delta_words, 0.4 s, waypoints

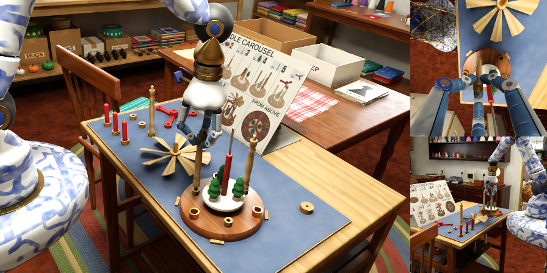R 26 423 674, -2 100 -2, 98 2 20, 9, tips 0 -13 145, 10 6 146, -11 6 145. Base. Camera 606, 4 52 85, 100 -9 0

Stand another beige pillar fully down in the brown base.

R down 10 close 1t500518489i478485482m525488482 B501500500
